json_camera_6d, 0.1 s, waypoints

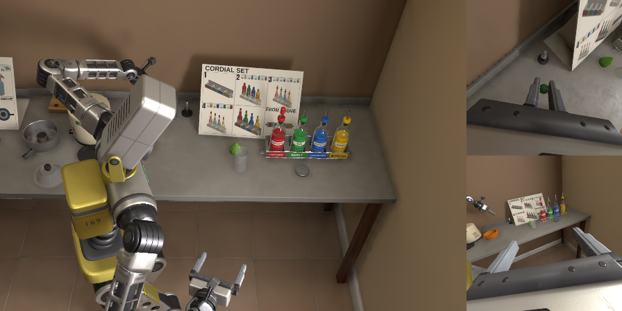R -29 307 1451, 33 -57 75, 94 24 -23, 110. L -303 -256 2080, 43 31 85, 56 64 -52, 17. Base. Camera 1588, 6 -66 -75
{"right": {"position": [-0.029, 0.307, 1.451], "rotation": [0.047, -0.783, -0.620, 0.944, 0.238, -0.229], "gripper": 0.110}, "left": {"position": [-0.303, -0.256, 2.080], "rotation": [0.704, -0.702, -0.107, 0.562, 0.642, -0.521], "gripper": 0.017}, "base": [0.000, 0.000, 0.000]}

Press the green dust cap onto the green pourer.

{"right": {"position": [-0.029, 0.307, 1.451], "rotation": [0.046, -0.783, -0.620, 0.944, 0.238, -0.229], "gripper": 0.110}, "left": {"position": [-0.303, -0.256, 2.081], "rotation": [0.702, -0.704, -0.107, 0.565, 0.642, -0.519], "gripper": 0.000}, "base": [-0.008, 0.000, -0.053]}
